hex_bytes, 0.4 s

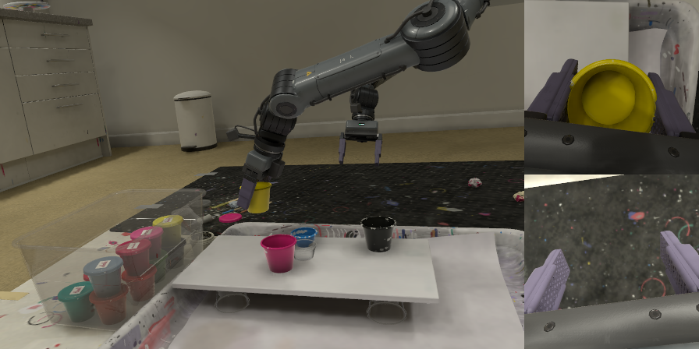R 263 293 1266, -24 82 -51, -95 -9 31, 94. L -55 290 974, -38 90 19, 45 1 89, 67. Base. Camera 480, -2 24 97, 99 10 0

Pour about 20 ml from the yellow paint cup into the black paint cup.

80080080080080080000071280876F7B17C589954A800800800
